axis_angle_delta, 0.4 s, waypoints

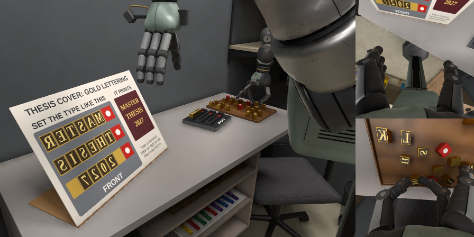R 252 -675 894, 5 -2 -100, 98 -19 5, 15, tips 0 -17 145, 23 94 137, 0 15 146, -23 95 136. L 408 51 1179, 0 0 -100, 0 -100 0, 126, tips 0 76 145, 23 -74 147, 0 -74 147, -23 -74 147. Base. Camera 147 613 1316, 35 -85 -39, -92 -38 1

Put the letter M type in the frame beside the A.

right position: 1.6 1.6 4.1; rotation: 0.00 0.00 1.00 13.1; gripper: 0.0; thumb: 0.0 0.9 -0.3; index: 0.0 -1.2 0.7; middle: 0.0 -1.4 -0.6; ring: 0.0 -1.1 0.7
left position: 0.0 0.0 0.0; rotation: -0.72 -0.70 0.00 0.1
base: 0.0 0.0 0.0
